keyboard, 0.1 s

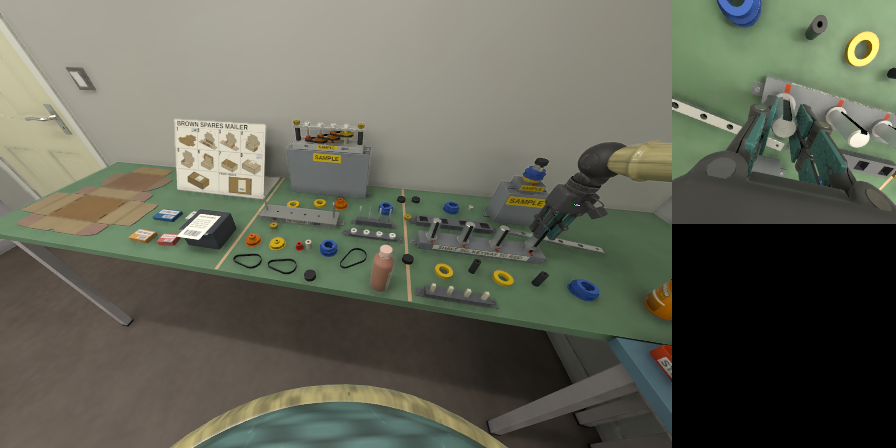R 649 469 521, -1 100 2, -98 -2 19, 27. Base. Camera 1455, 0 65 76, 100 0 0

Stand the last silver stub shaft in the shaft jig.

> f2 w1 x5
